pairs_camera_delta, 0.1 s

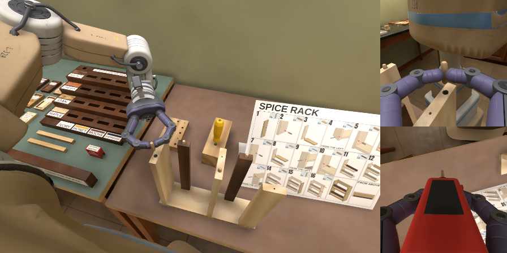R 385 177 273, 0 67 74, -86 -38 35, 34, tips 0 -27 145, 0 24 146. L -77 45 385, 28 77 -57, -96 22 -16, 2, tips 0 11 130, 0 -8 131. Base. Camera 617, 0 -67 -74

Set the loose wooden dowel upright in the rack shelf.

R: position x=+0 y=-1 z=-1 rotation rx=+0.0 ry=+0.0 rz=+0.0 grip=-15 thumb thumb_x=+0 thumb_y=+39 thumb_z=-19 index index_x=+0 index_y=-52 index_z=-37 | L: position x=-1 y=+2 z=+1 rotation rx=-5.6 ry=-1.3 rz=-1.5 grip=-2 thumb thumb_x=+0 thumb_y=-3 thumb_z=-2 index index_x=+0 index_y=+4 index_z=-3
